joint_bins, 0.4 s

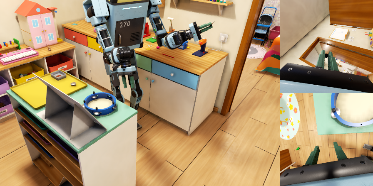R joints 35 -5 12 99 -11 -99 56, 526 -311 904, 38 -9 -92, -88 -34 -33, 47. L joints 56 -8 -21 71 -100 -64 -21, 658 220 1238, 59 66 46, 25 39 -88, 11. Torso joints 506. Base. Camera 1501 -975 1608, -67 52 -54, 60 80 3

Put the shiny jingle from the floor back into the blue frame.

118 120 126 96 137 134 127 109 128 128 128 128 128 128 128 0 128 128 128 128
